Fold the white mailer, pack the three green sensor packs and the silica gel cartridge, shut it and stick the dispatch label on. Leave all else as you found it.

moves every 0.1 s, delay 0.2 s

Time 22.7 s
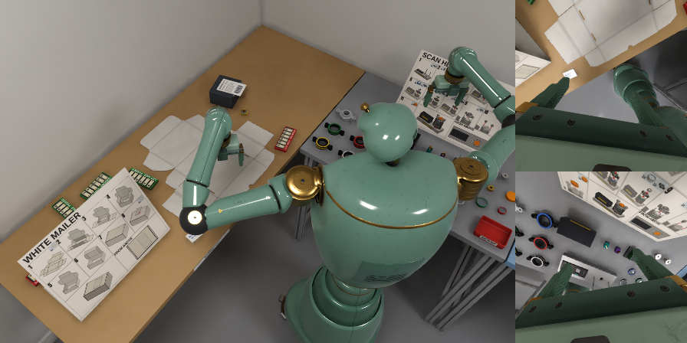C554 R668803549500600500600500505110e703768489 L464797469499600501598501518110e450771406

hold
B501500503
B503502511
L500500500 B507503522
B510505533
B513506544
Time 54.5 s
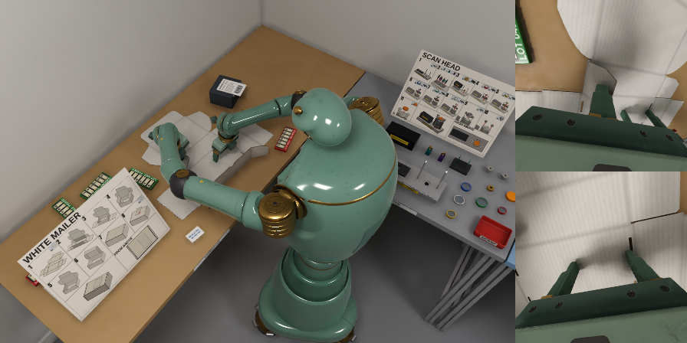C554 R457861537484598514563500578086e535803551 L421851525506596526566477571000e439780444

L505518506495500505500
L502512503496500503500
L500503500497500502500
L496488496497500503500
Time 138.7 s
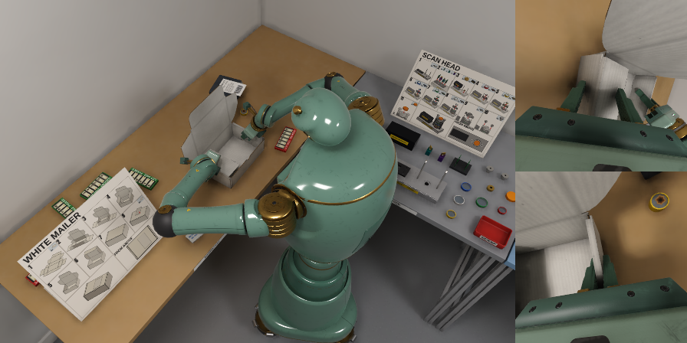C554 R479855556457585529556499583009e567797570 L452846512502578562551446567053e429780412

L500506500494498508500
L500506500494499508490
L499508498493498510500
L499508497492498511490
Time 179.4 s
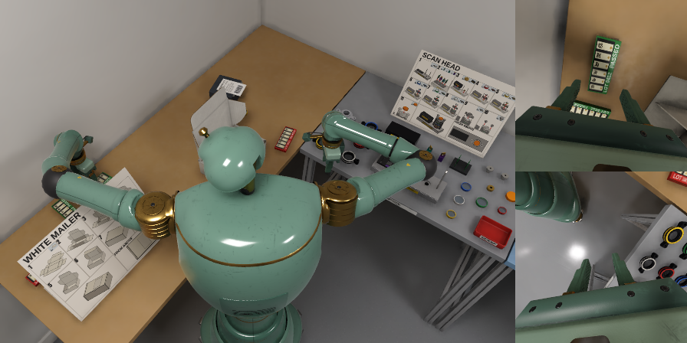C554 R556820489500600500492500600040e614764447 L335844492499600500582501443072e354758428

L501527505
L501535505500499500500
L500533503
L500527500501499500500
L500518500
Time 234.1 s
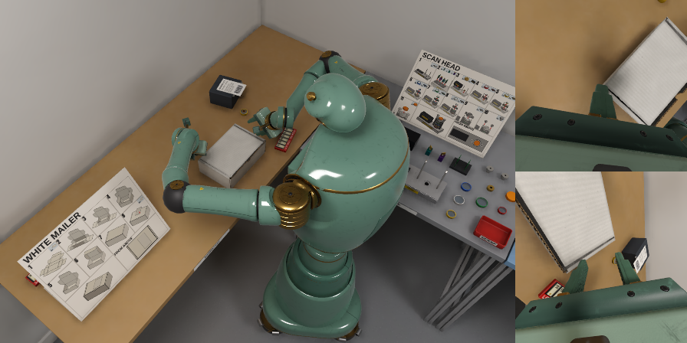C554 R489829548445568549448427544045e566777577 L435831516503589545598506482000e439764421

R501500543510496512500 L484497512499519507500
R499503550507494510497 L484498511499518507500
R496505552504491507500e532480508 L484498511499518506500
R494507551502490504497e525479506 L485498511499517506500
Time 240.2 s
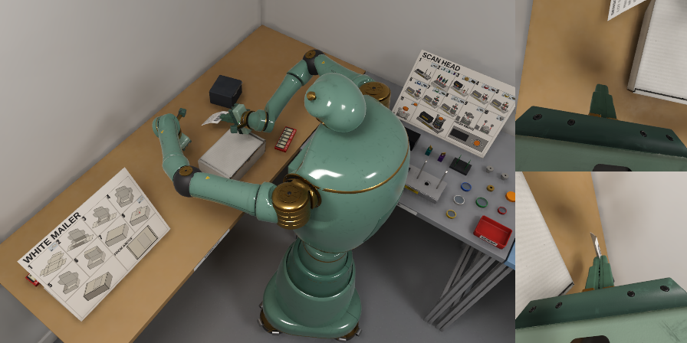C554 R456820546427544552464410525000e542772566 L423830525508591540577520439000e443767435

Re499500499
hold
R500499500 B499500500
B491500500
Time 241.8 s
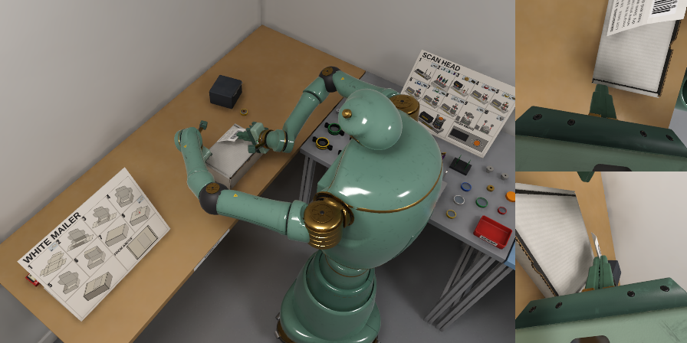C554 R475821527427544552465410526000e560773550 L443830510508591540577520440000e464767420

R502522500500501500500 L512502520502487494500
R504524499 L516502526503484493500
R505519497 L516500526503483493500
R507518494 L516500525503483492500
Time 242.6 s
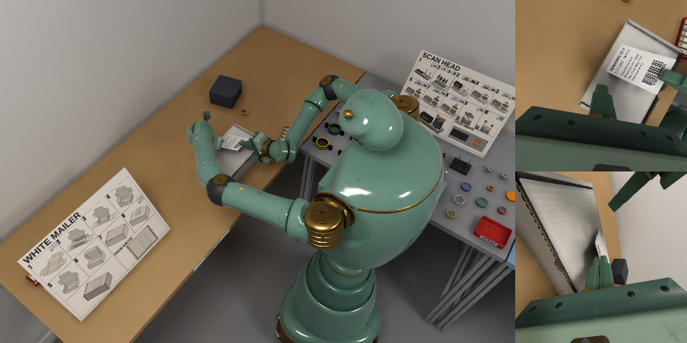C554 R478835525427544553465410526000e560782547 L454831526507587548596507473000e469769431

L524510532505490497500
L523514530505492499500
R501499500 L519516524504494500500e518508520
L511516514
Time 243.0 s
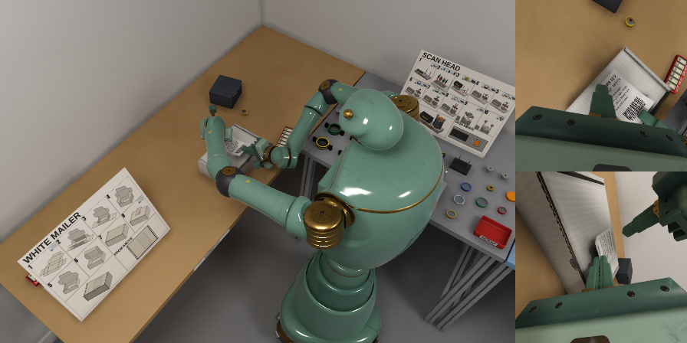C554 R479839524427543553465410526000e560784546 L463834539504584555600502490000e477772440

L504514505
L500509500
hold
hold
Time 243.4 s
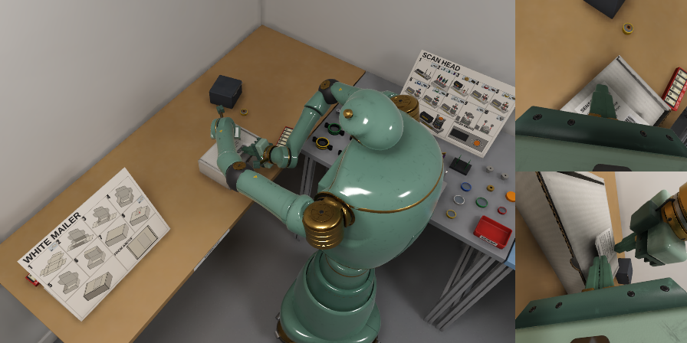C554 R479839524427544553465410526000e560784546 L467840544502582557600502494000e481775444

hold
R501500500500500500514
R501500500500500500508
hold
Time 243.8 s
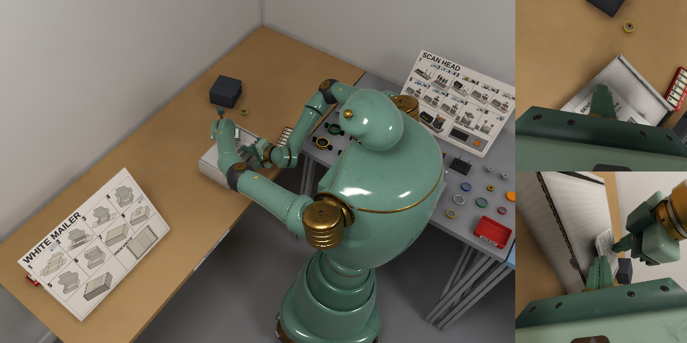C554 R479839524427544553465410526012e560784546 L467841544502582557600502494000e481775444

hold
R503498497500500500503
R509496493
R517496488501500502500 L501500500
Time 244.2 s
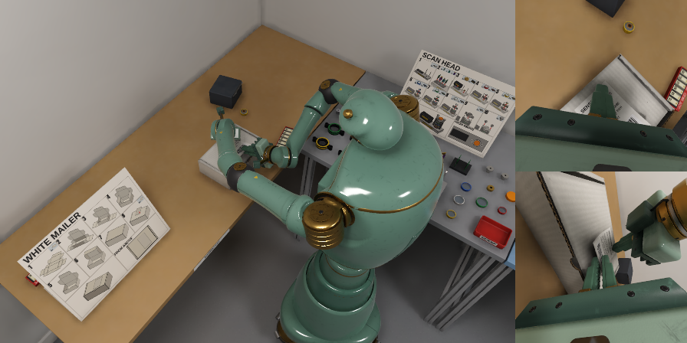C554 R480839524427544553465410526007e560784546 L467841544502582557600502494000e481775444

R524499483503500505500 L501501500
R525507485505500507492e509522495
R519517495505500507500e507520494
R508521503504500506500e504514494
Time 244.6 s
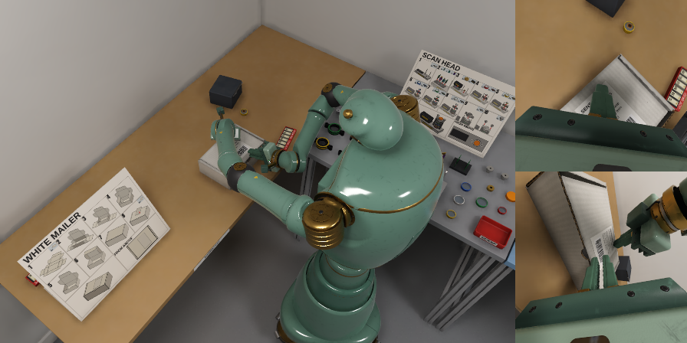C554 R488839518425538554470407523000e564790546 L467841544501582557600502494000e481775444

R498516507
R494509506
R495503504
R497501503 L505501497498503500500
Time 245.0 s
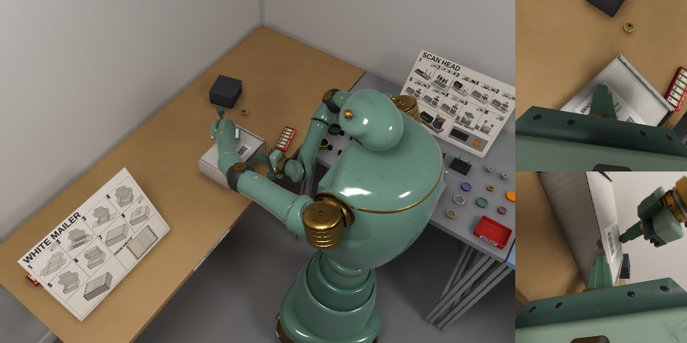C554 R489846520423532556475405519000e565793544 L467841544501582557600502494000e481775444

R498501502 L512502492495510500500
L519502488493515501500
L523503485492517501500
L524503484492517501500
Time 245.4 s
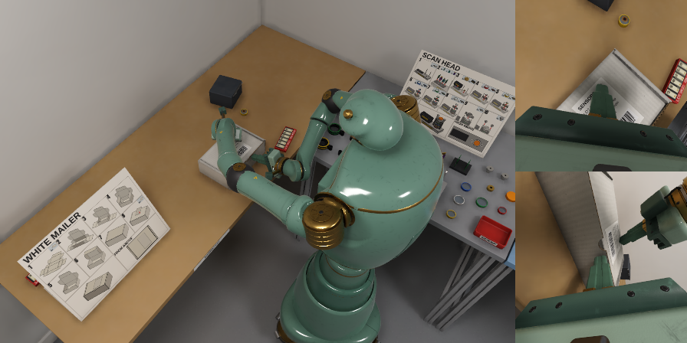C554 R488846521423532556475405519000e564793544 L470841541507585552598503482000e480775443

R499499501 L525503484492517501500
L525503484493517502500
L524503484493517502500e498494500
L519502487494514502500e500495502
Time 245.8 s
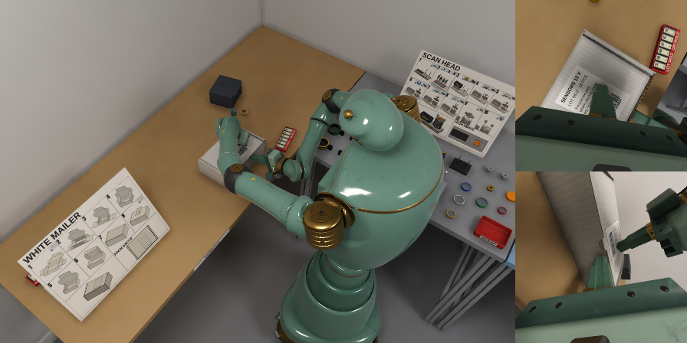C554 R488846521423532556475405519000e564793544 L480842534515590540591503459000e478774441

L511502494e500498502
hold
hold
hold
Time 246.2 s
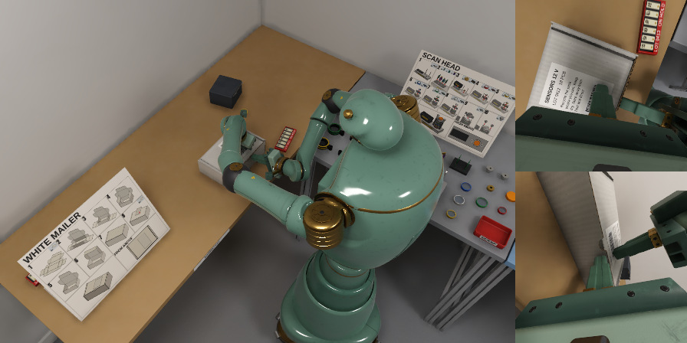C554 R488846521423532556475405519000e564793544 L484842531517593533586503448000e478772442

R513491505500500500514 L496487495500500499514
R526483512500500500528 L490473488500500499520
R533477523e528482528 L479468478
R532474531500500500519e531474531 L471474468500500500516
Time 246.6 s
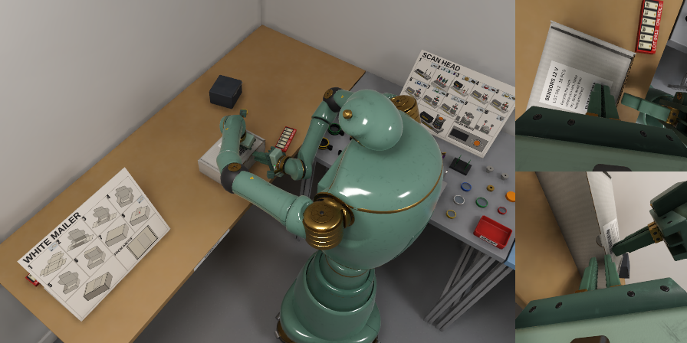C554 R493843523423532556474405519028e569792548 L482838528518593533585502448020e475770439

R531473536e534469531 L466478463
R530474536500500500513e537469527 L464479462500500500515
R526477532e535472521 L465479462
R522482526e529477514 L466478463500500500509
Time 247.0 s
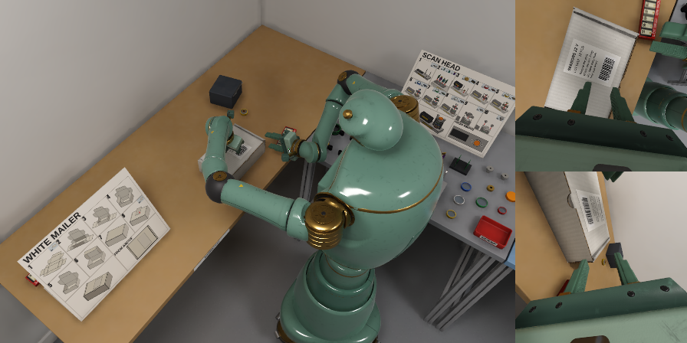C554 R506832537423532555474405519060e583780560 L469829515517593533585503448051e465764424

R512490514 L471482468
R504496505 L476486475
L486492486
L495496495
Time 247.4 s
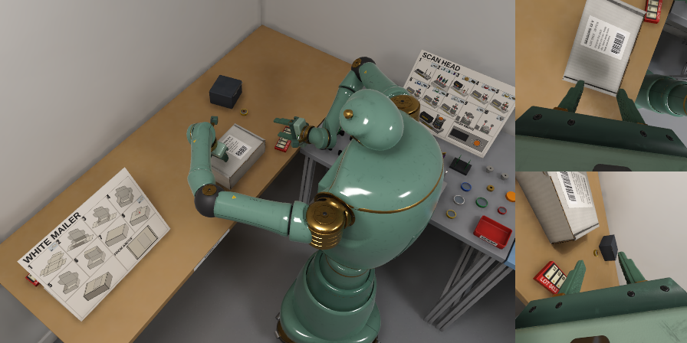C554 R512827543423532555474405519060e591773564 L457822502517593533585503448060e460760412

hold
hold
hold
R500499500
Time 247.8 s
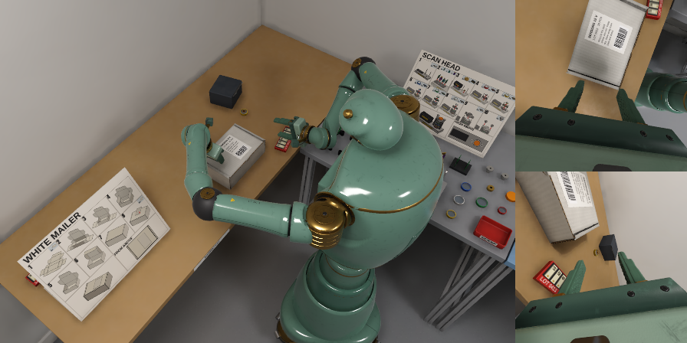C554 R512827544423532555474405519060e591773564 L456821500517593533585502448060e460760411

hold
hold
hold
hold
hold
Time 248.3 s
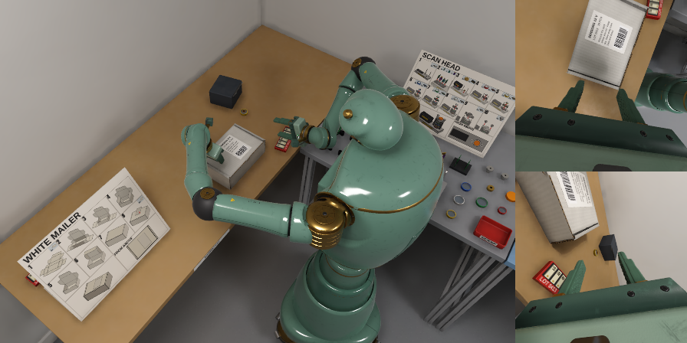C554 R512827544423532555474405519060e591773564 L456821501517593533585502448060e460760411

hold
hold
hold
hold
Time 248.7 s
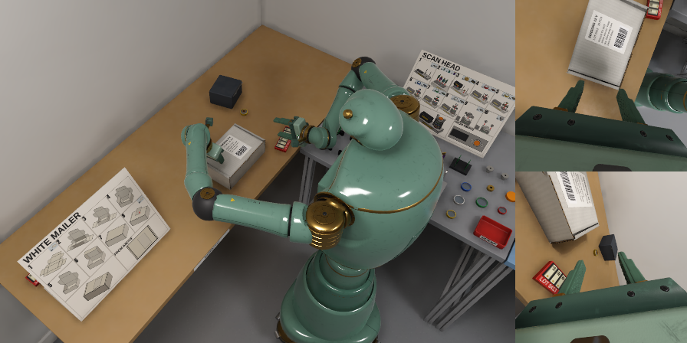C554 R512827544423532555474405519060e591773564 L456821501517593533585502448060e460760411

done
